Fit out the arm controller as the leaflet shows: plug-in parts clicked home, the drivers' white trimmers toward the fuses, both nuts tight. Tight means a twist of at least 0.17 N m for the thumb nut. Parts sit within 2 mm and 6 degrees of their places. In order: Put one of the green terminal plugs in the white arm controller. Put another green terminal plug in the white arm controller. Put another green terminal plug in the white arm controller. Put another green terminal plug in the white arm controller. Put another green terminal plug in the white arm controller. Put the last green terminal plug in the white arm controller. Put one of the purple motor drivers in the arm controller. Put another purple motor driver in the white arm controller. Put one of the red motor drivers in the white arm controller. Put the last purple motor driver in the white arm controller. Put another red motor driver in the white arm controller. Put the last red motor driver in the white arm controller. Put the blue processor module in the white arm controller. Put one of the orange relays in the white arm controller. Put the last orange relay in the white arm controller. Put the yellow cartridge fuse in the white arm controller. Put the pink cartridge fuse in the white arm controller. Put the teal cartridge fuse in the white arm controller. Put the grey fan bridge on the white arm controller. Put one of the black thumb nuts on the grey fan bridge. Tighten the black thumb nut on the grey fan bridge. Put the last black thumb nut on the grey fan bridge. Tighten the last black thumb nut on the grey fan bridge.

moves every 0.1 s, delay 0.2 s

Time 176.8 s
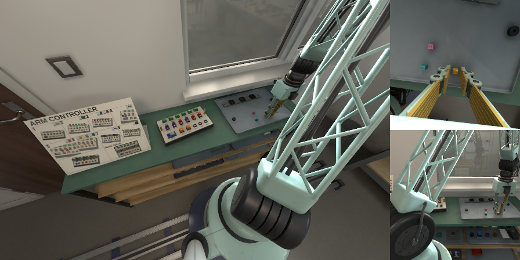C556 R623661391500600500594500535018e596472344

hold
hold
hold
R500486500
R499469500
R491452497500499500500
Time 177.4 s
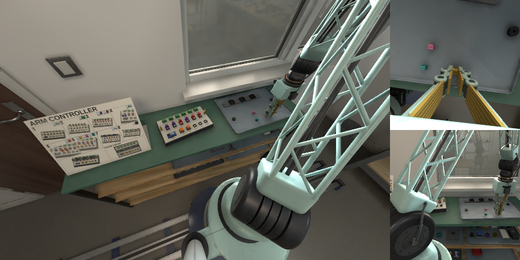C556 R622659391500600500594500535013e595470342

R481448496
R464453492
R450467490499499501500
R439482488499498501500
R435492487499498502500
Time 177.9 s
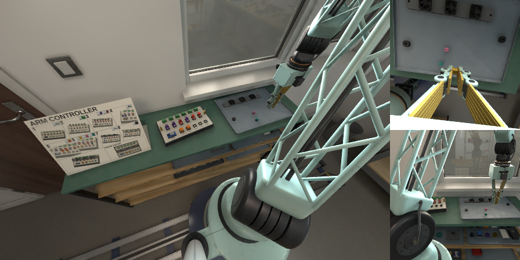C556 R608635388502600501593498535013e578455324

R433498487499498503500
R434499486499498503500
R433501486499498503500
R434501486499498504500
R436501486499498504500
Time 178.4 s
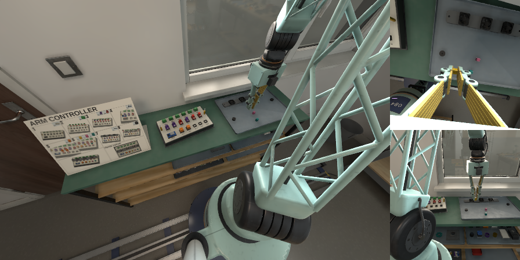C556 R573633381504600501592496539013e558449317

R439500487499498504500
R440501487499498504500
R440501487498498504500
R439501487499498504500
R441501487499498504500
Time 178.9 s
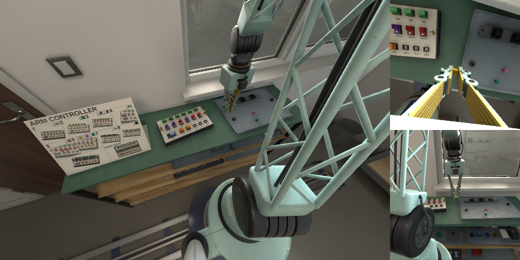C556 R540633374503600501591496542013e541447313

R442503487
R442507487498499504500
R444513488498498504500
R453524490
R465532493499499504500
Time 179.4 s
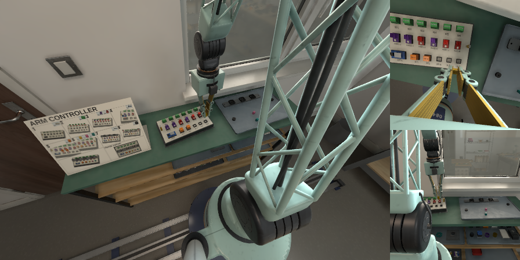C556 R508635368503600501590497544013e525448313

R482531496
R495524497
R500514498
R500508500
hold
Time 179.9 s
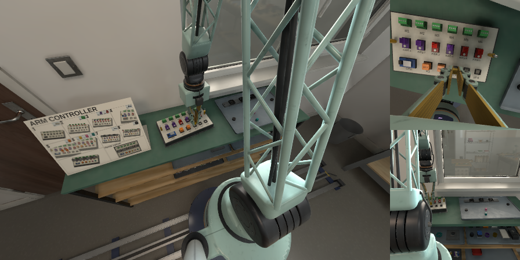C556 R499649366500600500589500545013e516455325

hold
R500500499
hold
hold
R500501499500500499500
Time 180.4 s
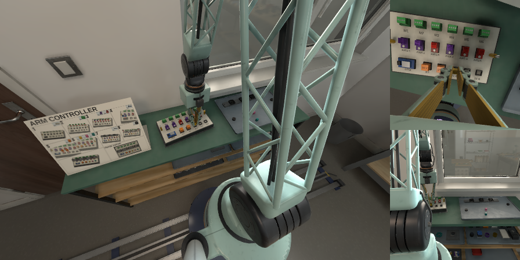C556 R499650366500600500589500545013e516455326

R500502499500500498500
R500502500
R500503500
R500506500
R500507500
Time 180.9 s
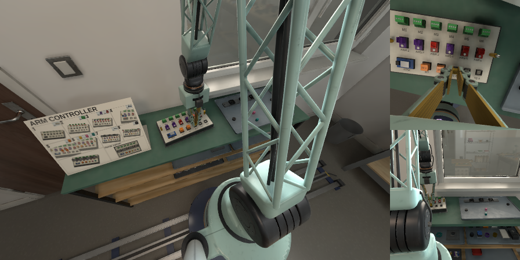C556 R499651366502600500589499545013e515456327

R500506499
hold
hold
hold
R500506500
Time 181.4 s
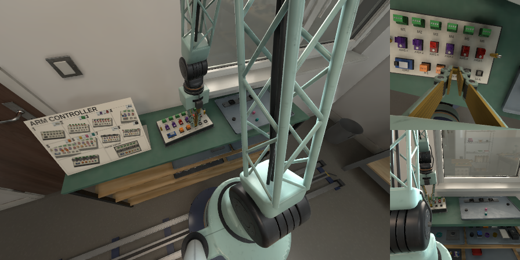C556 R499652366502600500589498545013e514457328

R500508500
R500510500
R500510500
hold
hold
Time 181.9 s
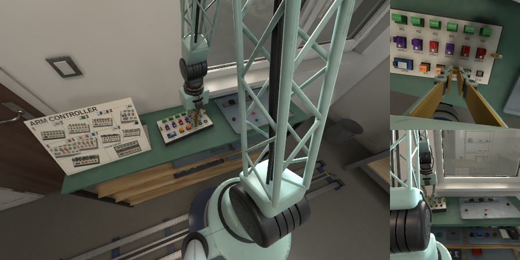C556 R499653366501600500589499545013e514457329

R500504499
R500500499
R500499499
hold
hold
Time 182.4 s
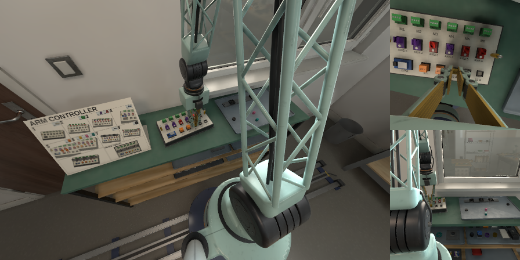C556 R499653366501600500589499545013e514457329

R500499500499500500510
R500499499499500500508
hold
R500499500
hold
hold
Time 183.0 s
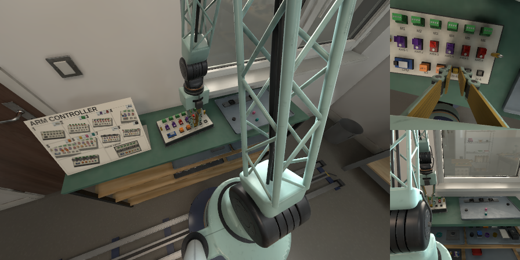C556 R499652366501600499589499545021e514457329

hold
R500487500
R503473501500500500505
R515462504
R529461511500501500500
R544470514500502500500
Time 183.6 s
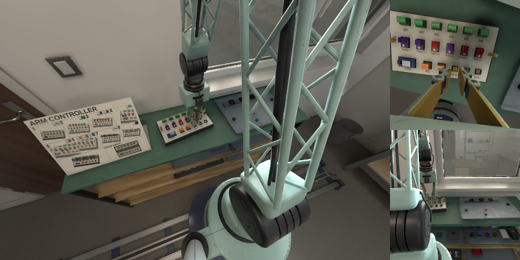C556 R500644366501600500589499545022e520451319

R552483517500502500500
R556494519
R558497518500502498500
R558500519
R560501519500502497500
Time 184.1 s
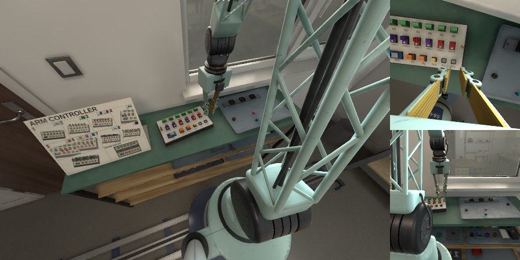C556 R526633375498600500590502543026e538448315

R561501519500502497500
R561501519500502496500
R561501519501502496500
R561501518501503496500
R561502518
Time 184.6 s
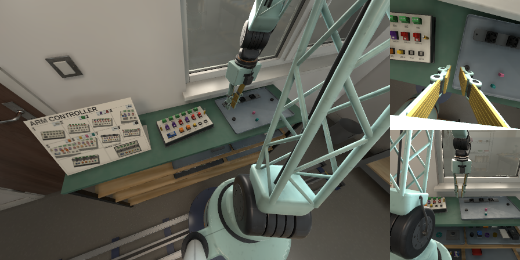C556 R558633385498600499592503540026e554450321

R560504520500502497500
R560510519500502497500
R557518518501502497500
R544528514
R528536508
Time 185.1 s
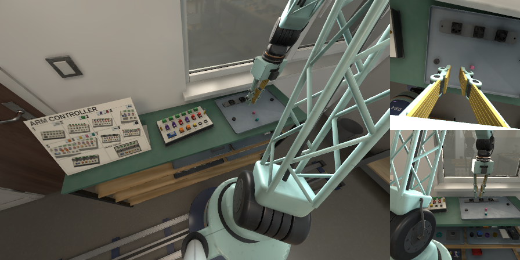C556 R590635396497600499593503536026e572457331

R514534504501501496500
R506526501
R501516499
R500509500
hold
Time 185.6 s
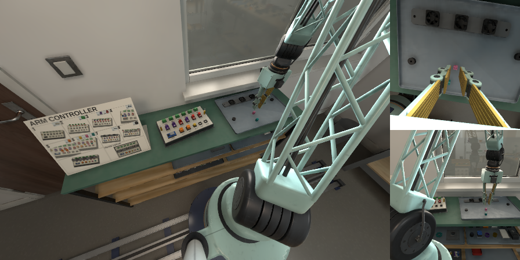C556 R600651399499600499594501535026e579466343

R501501500
hold
hold
R500509499
R500518499
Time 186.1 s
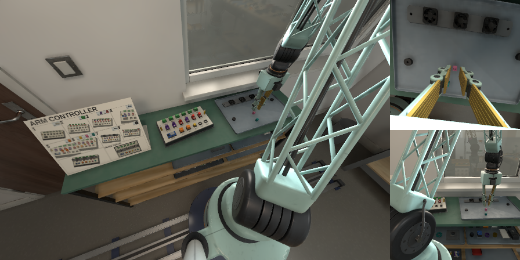C556 R601652399500600500594500535026e579466343

R500520500
R500514499
R500509500
R500506500500500500474
hold
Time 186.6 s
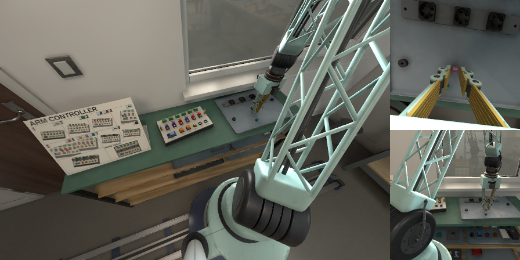C556 R601660399500600500594500535026e581471349

R500500500
hold
hold
hold
hold
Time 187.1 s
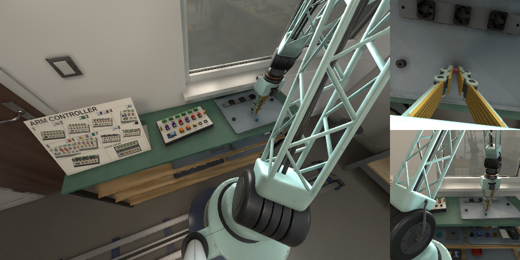C556 R601661399500600500594500535013e581471350

hold
R500486500
R499469499
R491452496
R481448495
R465453489499499500500
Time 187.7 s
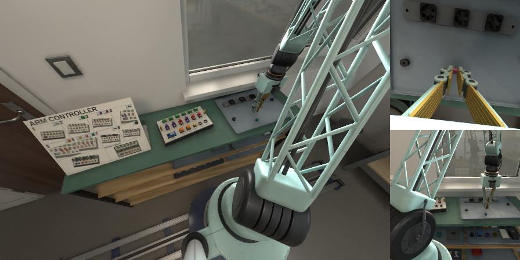C556 R600652399500600501594499535013e577464340

R450466485499498501500
R440482483499498501500
R436492481498498502500
R435498480498497503500
R435499479499497503500
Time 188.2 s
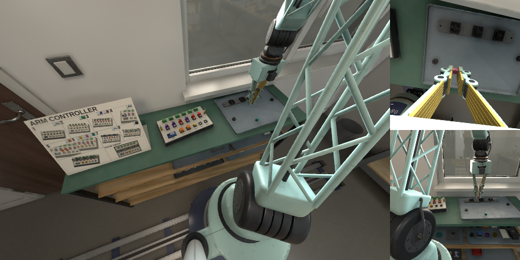C556 R576633392503600501593497537013e558451323

R435501480499498503500
R436501480499498504500
R438502480498497504500
R440502481
R441505482499498504500
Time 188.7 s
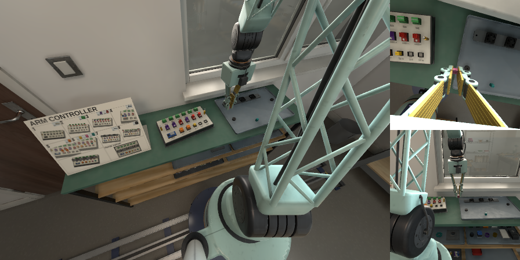C556 R542633381503600501591496541013e541448317

R442508482499498504500
R449518484499498504500
R459529486
R475532491499499504500
R489528496
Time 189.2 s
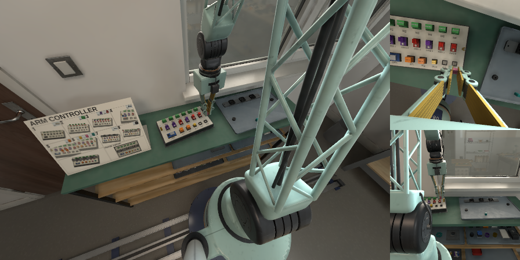C556 R512638372503600501590497544013e525451319

R499519499
R501511500
R500504500
hold
hold
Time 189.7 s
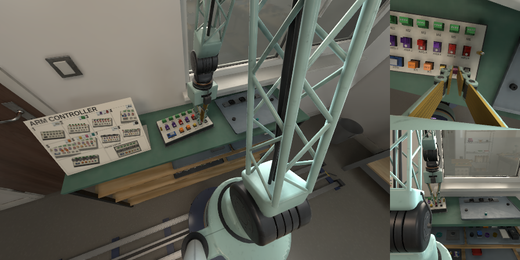C556 R508649370500600500589500545013e522455328

hold
R500502500
R500505500
R500507500
R500508500
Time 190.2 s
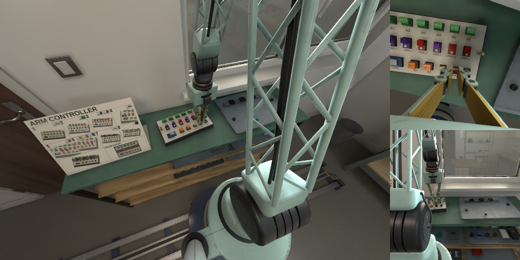C556 R508650370500600500589500545013e521456329

hold
R500505500
hold
hold
R500506500
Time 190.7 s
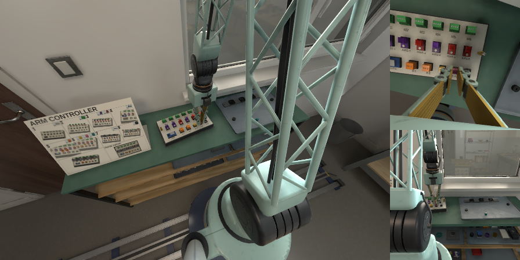C556 R508652370500600500589500545013e521457330

R500508500
R500510500
R500510500
hold
hold
R500504500
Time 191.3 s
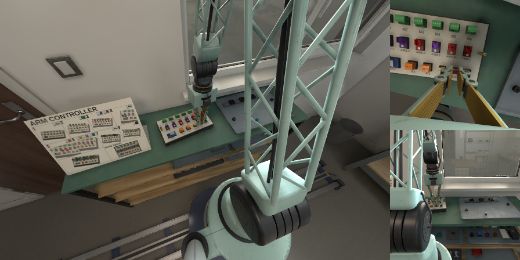C556 R508653370500600500589500545013e520457332

R500500500
R500499499
hold
R500499500
hold
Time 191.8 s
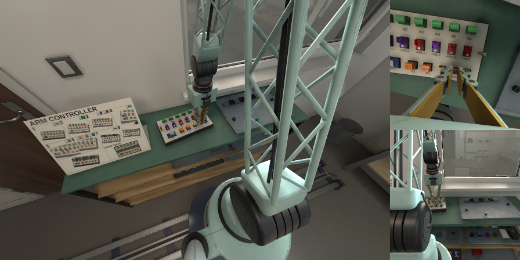C556 R508653370500600501589500545013e521457331

R500499500499500500510
R500499499500500499508
hold
R500499500
hold
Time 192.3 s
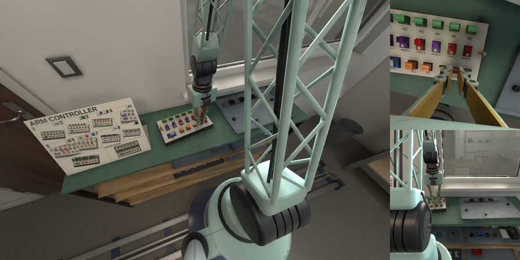C556 R508652370501600500589499545021e520457331

hold
hold
R500487500
R503472501500500500505
R517461502
R532461505500501500500
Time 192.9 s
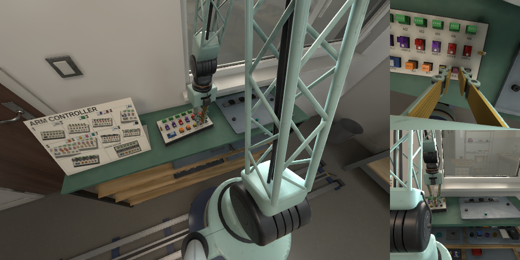C556 R508648370501600500589499545021e523454325

R547470506
R555484507499502500500
R560495509499503499500
R560498508
R561500508500502497500
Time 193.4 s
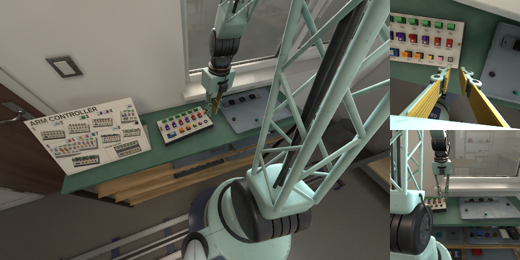C556 R530633373498600500590502543026e540447313

R561501508500503497500
R562501507
R563501508500502496500
R564501508500502496500
R564503508499502496500
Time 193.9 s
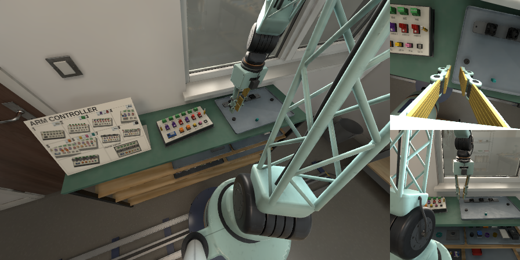C556 R562633378497600500592503540026e557448316

R563509508499503496500
R560517508500503496500
R549527506
R533535503500501496500
R517535501
